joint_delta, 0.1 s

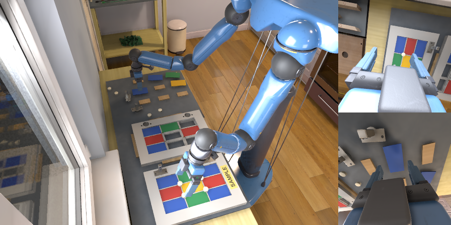R joints 22 29 73 0 -102 -20, 565 -415 76, 0 0 -100, -4 -100 0, 70. L joints 22 18 118 1 -113 -22, 527 398 237, 37 14 -92, 3 -99 -14, 94. Torso joints 730. Base. Camera 701 870 1152, -17 -67 -72, -96 26 -1

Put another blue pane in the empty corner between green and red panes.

R499499491500511501500
